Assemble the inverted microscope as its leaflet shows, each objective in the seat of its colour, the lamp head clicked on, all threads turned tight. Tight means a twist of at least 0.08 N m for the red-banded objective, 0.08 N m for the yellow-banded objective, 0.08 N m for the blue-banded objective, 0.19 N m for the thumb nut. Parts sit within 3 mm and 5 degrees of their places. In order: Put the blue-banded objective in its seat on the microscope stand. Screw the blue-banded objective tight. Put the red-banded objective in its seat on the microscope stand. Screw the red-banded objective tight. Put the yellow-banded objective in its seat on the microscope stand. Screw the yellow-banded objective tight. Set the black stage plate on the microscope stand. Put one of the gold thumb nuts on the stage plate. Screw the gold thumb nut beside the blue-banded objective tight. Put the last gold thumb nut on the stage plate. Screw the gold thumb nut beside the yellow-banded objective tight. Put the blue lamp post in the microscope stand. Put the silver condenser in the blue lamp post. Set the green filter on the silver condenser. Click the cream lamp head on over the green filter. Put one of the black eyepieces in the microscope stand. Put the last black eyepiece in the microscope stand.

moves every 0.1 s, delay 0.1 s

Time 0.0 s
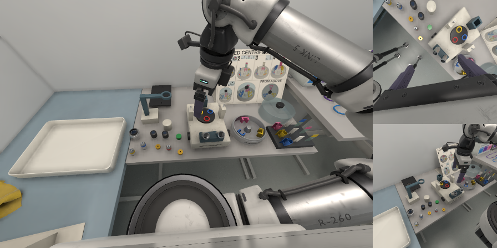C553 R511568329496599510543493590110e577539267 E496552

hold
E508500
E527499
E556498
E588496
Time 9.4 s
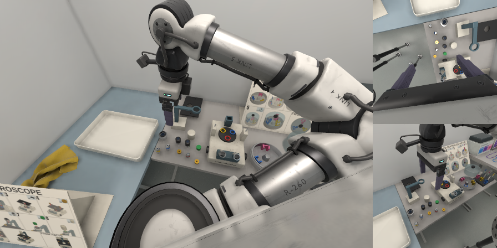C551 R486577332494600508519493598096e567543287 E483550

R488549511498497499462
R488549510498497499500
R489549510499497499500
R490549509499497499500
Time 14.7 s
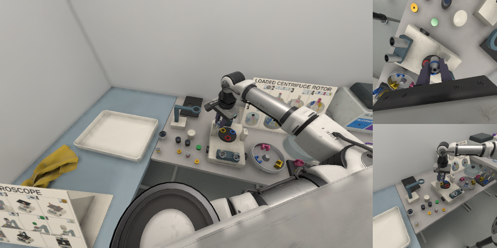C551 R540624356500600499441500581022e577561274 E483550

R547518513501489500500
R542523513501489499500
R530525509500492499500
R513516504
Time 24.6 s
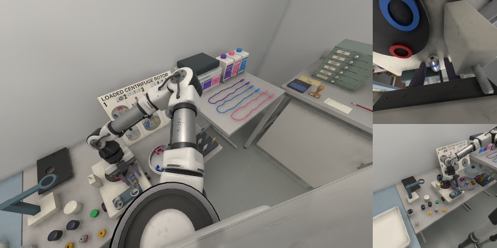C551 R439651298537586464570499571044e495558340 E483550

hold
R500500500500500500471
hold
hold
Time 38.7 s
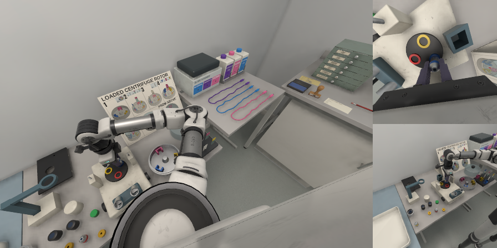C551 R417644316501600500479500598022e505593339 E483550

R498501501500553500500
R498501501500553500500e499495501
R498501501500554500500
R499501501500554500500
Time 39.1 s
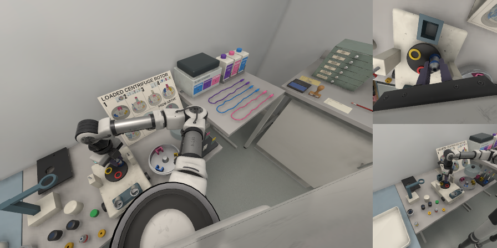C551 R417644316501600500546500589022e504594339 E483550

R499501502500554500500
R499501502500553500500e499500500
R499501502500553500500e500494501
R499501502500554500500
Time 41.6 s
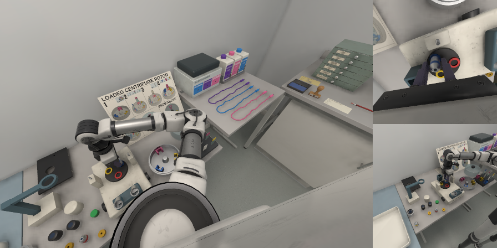C551 R417645316501600500556500417032e504598338 E483550

R500500501500448500500
R500500500500445500500
R500500500500444500500
R500500500500444500500
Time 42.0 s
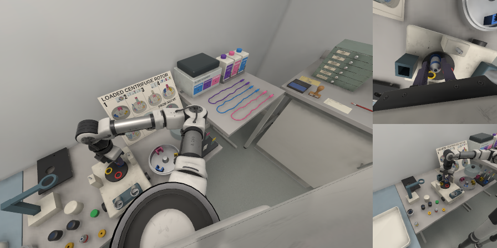C551 R417645316501600500599499483032e504592339 E483550

R500500500500444500500e499493501
R500500500500445500500
R500500500500445500500
R500500500500444500500
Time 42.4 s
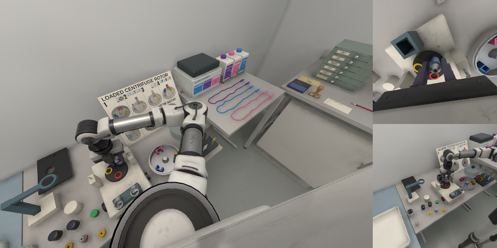C551 R417645316501600500585499553032e504589340 E483550

R500500499500444500500
R500500499500444500500
R500499500500445500500e502494501
R500500500500445500500
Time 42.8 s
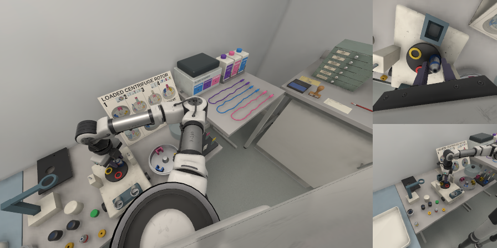C551 R417645316501600501508499600032e504584340 E483550

R500500500500444500500
R500500500500444500500
R500500500499445500500
R500500500500445500500e500496500
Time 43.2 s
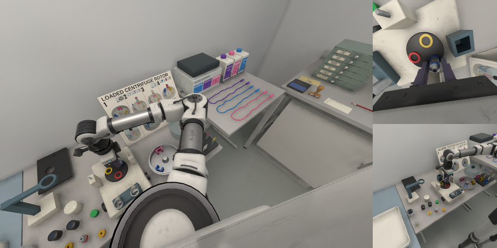C551 R417645316500600501440499580032e504581341 E483550

R500500500500444500500
R500500500500444500500
R500500500500444500500
R500500500500444500500e499497500
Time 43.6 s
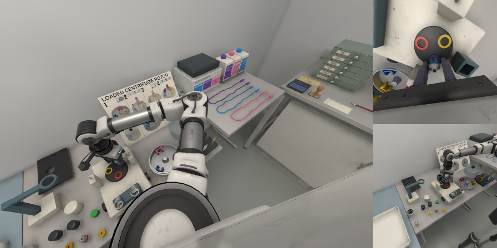C551 R417645316500600501400500509032e504579341 E483550

R500500500500445499500
R500500500500445500500
R500499500500444500500
R500500500500444500500
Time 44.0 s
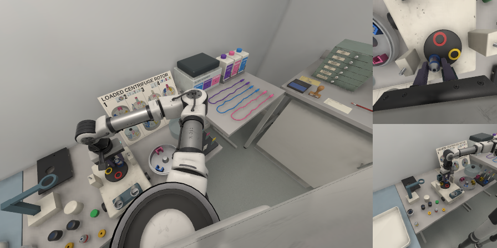C551 R417645316500600501426501433032e504577341 E483550

R500500500500445500500
R500500500500446500500e500498500
R500500500500463500500
R500500500500485500500
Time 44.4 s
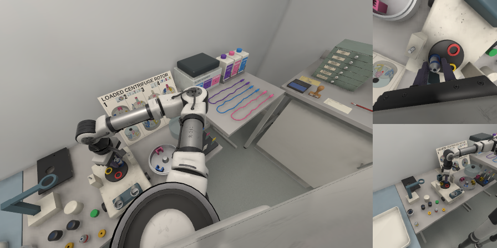C551 R417645316500600500506500400032e504575341 E483550

hold
hold
R500500500500500500468
hold
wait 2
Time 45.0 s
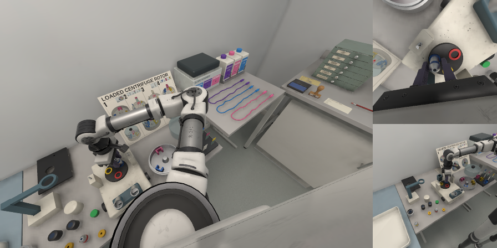C551 R417645316500600500512500401032e504575341 E483550

hold
hold
R500500500500509500500
R500500500500530500500
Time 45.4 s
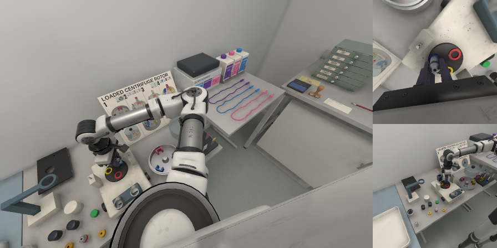C551 R417645316500600500511500401022e504575341 E483550

R500500500500547500500e500504500
R500500500500554500500
R500500500500556500500
R500500500500556500500e501505500
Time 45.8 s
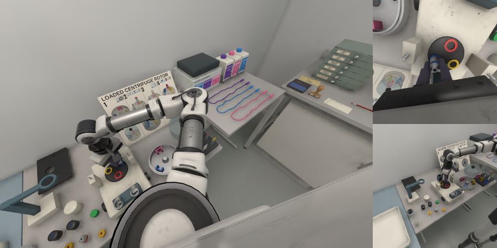C551 R417645316500600500454500411022e504576341 E483550

R500500500500555500500
R500500500500555500500e501506500
R500500500500555500500
R499500500500556500500e501507500
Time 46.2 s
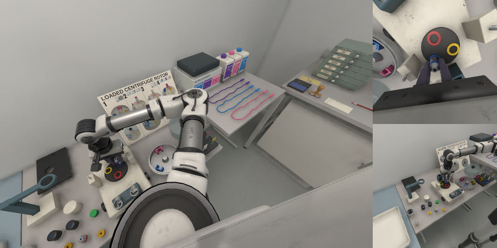C551 R417643316500600500401500484022e504577341 E483550

R499500500500556500500
R499500500500556500500
R499500500500555500500e501506500
R499500500500555500500
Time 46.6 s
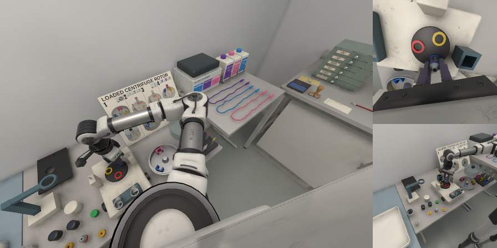C551 R417645316501600500421500562022e504581341 E483550

R499500500500556500500e499510499
R499500500500556500500
R499500500500555500500
R499500500500555500500
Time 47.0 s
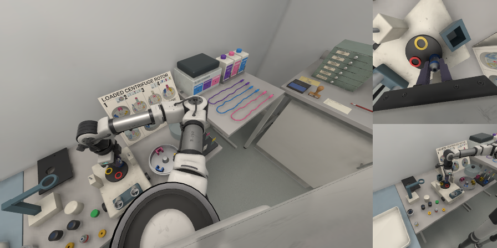C551 R417645316501600500492500600022e505585340 E483550

R499500500500556500500
R499500501500556500500e499510499
R499500501500556500500
R499499501500556500500
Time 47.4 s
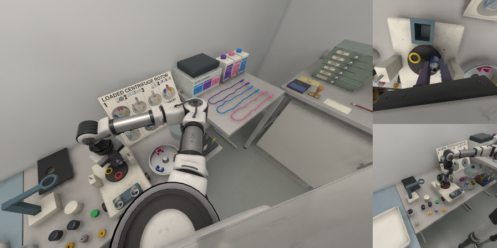C551 R417645316501600500568499573022e505588340 E483550

R499499501500555500500e501509499
R499499501500555500500
R499499501500556500500e499512498
R499499501501556500500
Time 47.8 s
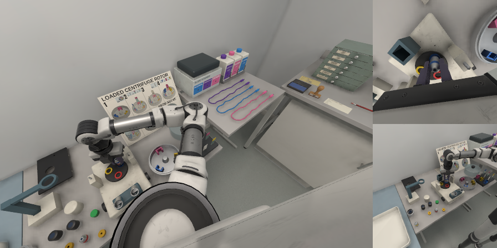C551 R417645316501600500600499510022e505591339 E483550

R499499501501556500500
R500499502500556500500
R500499502500547500500e499512497
R500499501501526500500
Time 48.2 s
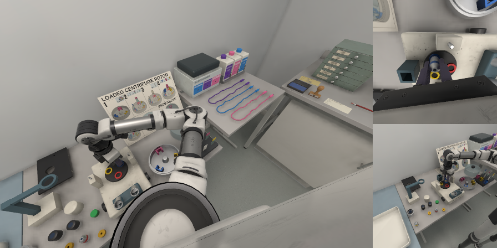C551 R417645316501600500574500433022e504595339 E483550

hold
hold
R500499501500500500510
hold
hold
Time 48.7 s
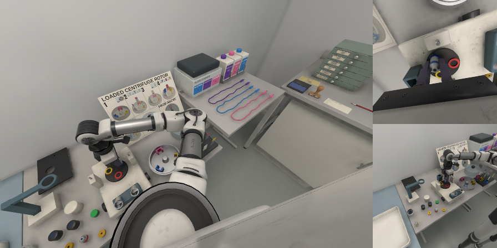C551 R417645316501600500557500418022e504598338 E483550

hold
hold
hold
R500501500500498500500
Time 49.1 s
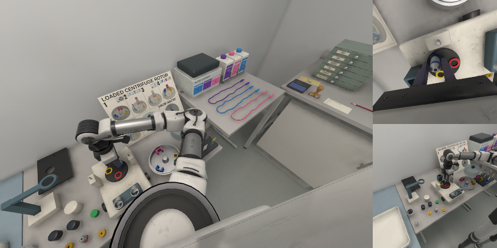C551 R417645316501600500557500418032e504597338 E483550

R500501500500481500500
R500500500500460500500
R500499500500448500500
R500500500500445500500
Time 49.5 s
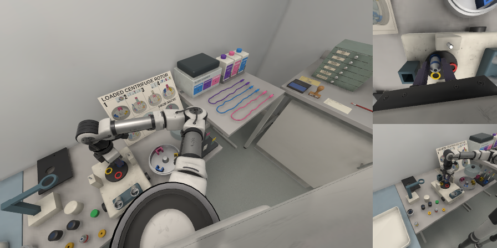C551 R417645316501600500589500455032e504594339 E483550

R500500500500444500500
R500500499500444500500
R500500500500445500500
R500500500500445500500e500494501
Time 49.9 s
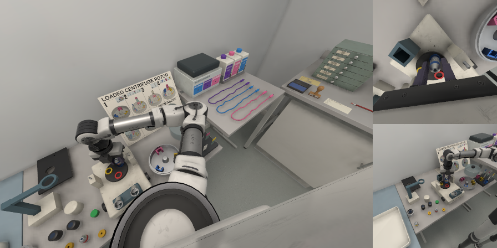C551 R417645316501600500594499535032e504589340 E483550

R500500500500444500500
R500500500500444500500
R500500500500445500500
R500500500500445500500
